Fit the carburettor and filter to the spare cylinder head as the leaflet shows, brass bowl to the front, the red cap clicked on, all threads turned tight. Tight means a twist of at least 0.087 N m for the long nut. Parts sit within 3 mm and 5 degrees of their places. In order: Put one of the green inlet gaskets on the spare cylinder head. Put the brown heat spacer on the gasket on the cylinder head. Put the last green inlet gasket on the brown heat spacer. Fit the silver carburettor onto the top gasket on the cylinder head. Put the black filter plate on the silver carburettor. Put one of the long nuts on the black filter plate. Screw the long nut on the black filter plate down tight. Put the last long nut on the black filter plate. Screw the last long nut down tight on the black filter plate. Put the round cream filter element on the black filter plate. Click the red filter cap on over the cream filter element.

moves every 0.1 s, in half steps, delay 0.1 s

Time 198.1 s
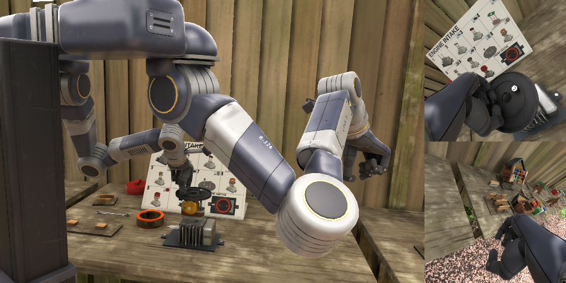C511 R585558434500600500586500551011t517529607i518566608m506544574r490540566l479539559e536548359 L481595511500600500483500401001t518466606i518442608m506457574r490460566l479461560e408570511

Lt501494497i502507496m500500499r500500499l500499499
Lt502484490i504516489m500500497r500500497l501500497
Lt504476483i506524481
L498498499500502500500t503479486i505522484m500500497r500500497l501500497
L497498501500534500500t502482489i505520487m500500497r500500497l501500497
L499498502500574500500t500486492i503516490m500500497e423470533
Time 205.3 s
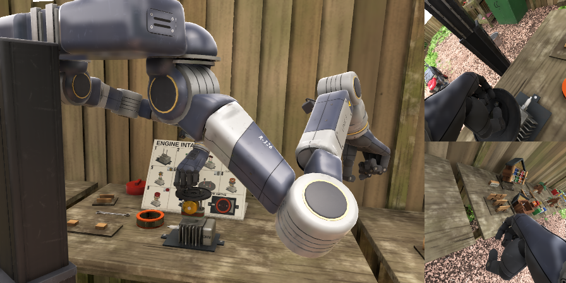C511 R585558434500600500586500551011t517529607i518566608m506544574r490540566l479539559e536548359 L482593510499600500540500591010t518471606i518435607m507457574r490460566l479461560e423526538

L497502501501416498500e423518509
L497506501501418498500
L497508501498434499500e435516499
L497510501498454499500e458510497
L497506501500476500500
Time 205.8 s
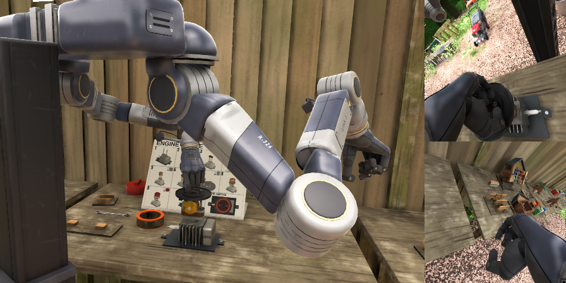C511 R585558434500600500586500551011t517529607i518566608m506544574r490540566l479539559e536547359 L482594510500600500475500597010t518471606i518435607m507457574r490460566l479461560e404530539

L498500499
hold
hold
Lt500496500i501504500
Lt500495500
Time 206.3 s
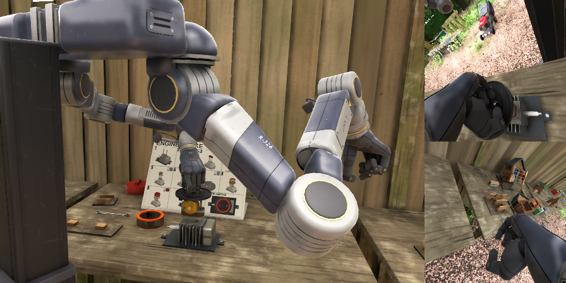C511 R585558434500600500586500551011t517529607i518566608m506544574r490540566l479539559e536547359 L482595510500600500472500596009t518470607i518436608m507457574r490460566l479461560e403530539

Li501505500
Lt499500500i500505500
Lt500503499i500505500
Li500505500
Lt500502500i500505500
